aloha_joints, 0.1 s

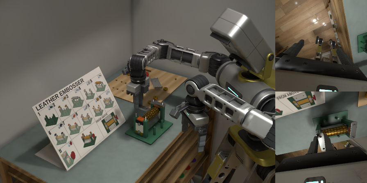R joints 91 54 -79 106 94 -102 106, 428 -241 168, -1 0 -100, -81 -59 1, 21. L joints 123 45 -97 111 -62 97 -113, 369 165 263, 0 0 -100, 0 -100 0, 110. Torso joints 414. Base. Camera 862 1045 1045, -27 -81 -51, -95 32 -1
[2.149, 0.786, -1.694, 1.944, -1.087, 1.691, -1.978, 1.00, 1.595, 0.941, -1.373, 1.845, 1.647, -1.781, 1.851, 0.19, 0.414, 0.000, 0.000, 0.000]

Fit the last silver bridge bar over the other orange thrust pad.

[2.148, 0.787, -1.695, 1.946, -1.089, 1.689, -1.978, 1.00, 1.561, 0.912, -1.376, 1.833, 1.614, -1.754, 1.862, 0.00, 0.415, 0.000, 0.000, 0.000]
